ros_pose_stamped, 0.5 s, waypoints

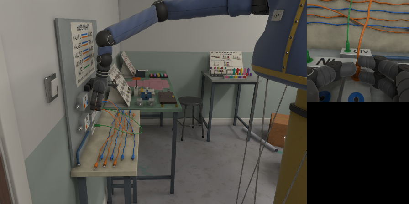R 883 -423 176, 20 -4 -98, 21 98 0, 2, tips 0 -14 159, 15 9 161, -15 12 162. Base. Camera 870 772 606, -22 -92 -32, -97 23 1
pose: {position: {x: 0.8830, y: -0.4230, z: 0.1764}, orientation: {x: 0.105, y: 0.989, z: -0.009, w: 0.103}}
gripper: {position: 0.0023}
thumb: {thumb_x: 0.0000, thumb_y: -0.0143, thumb_z: 0.1593}
index: {index_x: 0.0152, index_y: 0.0087, index_z: 0.1613}
middle: {middle_x: -0.0152, middle_y: 0.0123, middle_z: 0.1616}
base: {forward: 0.0000, left: 0.0000, turn_left: 0.000}

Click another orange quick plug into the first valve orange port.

pose: {position: {x: 0.8830, y: -0.4230, z: 0.1784}, orientation: {x: 0.104, y: 0.989, z: -0.008, w: 0.103}}
gripper: {position: 0.0144}
thumb: {thumb_x: 0.0000, thumb_y: -0.0194, thumb_z: 0.1588}
index: {index_x: 0.0152, index_y: 0.0176, index_z: 0.1603}
middle: {middle_x: -0.0152, middle_y: 0.0169, middle_z: 0.1600}
base: {forward: -0.0003, left: 0.0000, turn_left: -0.001}
